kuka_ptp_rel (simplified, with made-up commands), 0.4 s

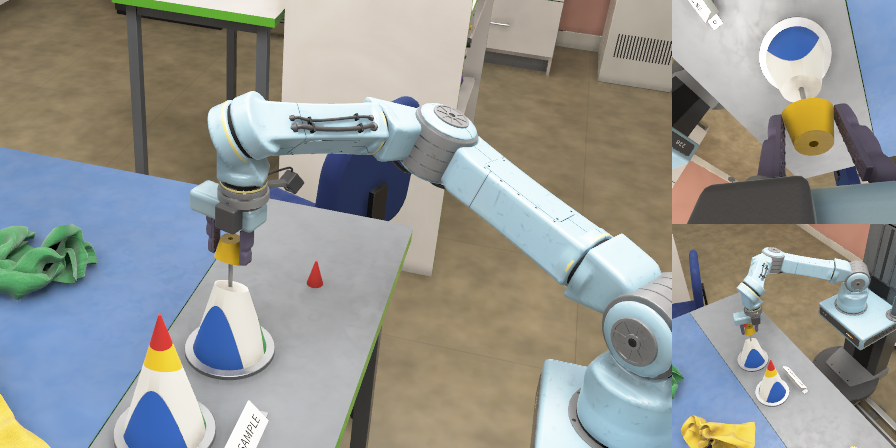R joints 35 76 102 84 149 -129 -156, 627 26 1006, 0 1 -100, 96 -29 0, 43. Torso joints 498. Camera 281 1021 1722, 18 -83 -53, -97 -25 7

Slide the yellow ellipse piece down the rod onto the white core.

PTP_REL {A1 0.41, A2 2.83, A3 -0.56, A4 2.15, A5 -3.57, A6 1.83, A7 -0.15}
GRIP(37.7)
